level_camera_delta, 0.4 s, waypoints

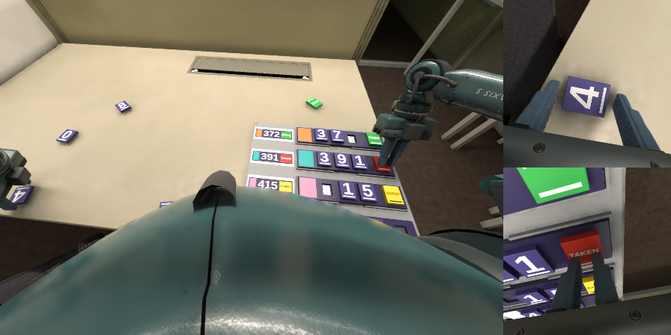R 370 405 276, -5 88 -47, 99 -1 -11, 14. L -605 425 190, -46 89 -7, -16 -1 99, 63. Base. Head -8 58. Camera 448, 0 85 53, 100 0 0

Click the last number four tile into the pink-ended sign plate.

R494466515511500499500 L502483500500501500475 B500500500
